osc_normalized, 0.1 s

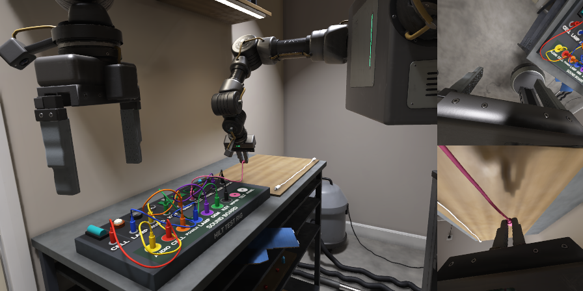R 463 -387 94, -3 -59 -81, 100 -6 0, 10. L 490 401 284, 0 0 -100, 0 -100 0, 110. Base. Camera 276 676 364, 26 -95 -19, -97 -25 -5

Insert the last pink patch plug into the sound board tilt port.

[-0.003, 0.087, 0.071, 0.127, -0.015, -0.056, 1.00, 0.000, 0.000, 0.000, 0.000, 0.000, 0.000, -1.00, 0.000, 0.000, 0.000]
